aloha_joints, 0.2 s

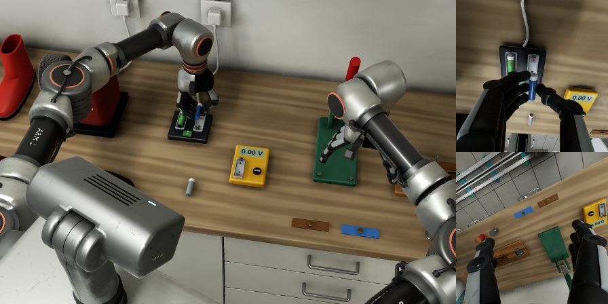R joints 99 30 -88 91 98 -97 -29, 645 -182 247, 0 0 -100, 0 100 0, 126, tips 0 -75 145, 23 74 147, 0 74 147, -23 74 147. L joints 88 26 -100 40 -82 82 -54, 728 283 93, -1 0 -100, 37 -93 0, 8, tips 0 14 144, 23 -11 146, 0 -11 146, -23 -11 146. Torso joints 726. Camera -195 -353 1285, 54 32 -78, 50 -86 -1
[1.544, 0.447, -1.748, 0.696, -1.436, 1.438, -0.947, 0.06, 0.000, 0.014, 0.144, 0.023, -0.011, 0.146, 0.000, -0.011, 0.146, -0.023, -0.011, 0.146, 1.728, 0.531, -1.533, 1.588, 1.709, -1.686, -0.503, 1.00, 0.000, -0.075, 0.145, 0.023, 0.074, 0.147, 0.000, 0.074, 0.147, -0.023, 0.074, 0.147, 0.726]

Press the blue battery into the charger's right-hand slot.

[1.504, 0.388, -1.748, 0.561, -1.436, 1.415, -1.039, 0.00, 0.000, -0.006, 0.135, 0.023, 0.000, 0.142, 0.000, 0.000, 0.142, -0.023, 0.000, 0.142, 1.728, 0.532, -1.532, 1.590, 1.709, -1.686, -0.502, 1.00, 0.000, -0.075, 0.145, 0.023, 0.074, 0.147, 0.000, 0.074, 0.147, -0.023, 0.074, 0.147, 0.726]
